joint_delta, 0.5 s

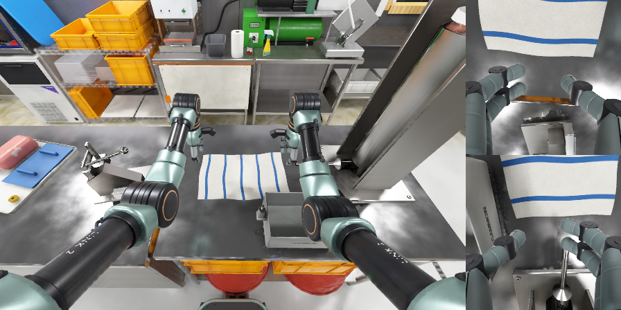R joints 42 -4 71 -3 -113 -1, 614 -210 177, 1 0 -100, 100 3 1, 40, tips 0 -29 145, 12 28 147, -12 28 147. L joints 49 -11 54 -7 -103 8, 643 140 156, 0 0 -100, -100 -3 0, 39, tips 0 29 145, 12 -28 146, -12 -28 146. Torso joints 834. Base. Head 0 49. Camera 133 -1 742, 65 0 -76, 0 -100 0

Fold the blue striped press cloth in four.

R500500498500503500501t500500500i500501500m500501500 L500501496501504500501t500500500i500500500m500500500 T457 B500500500
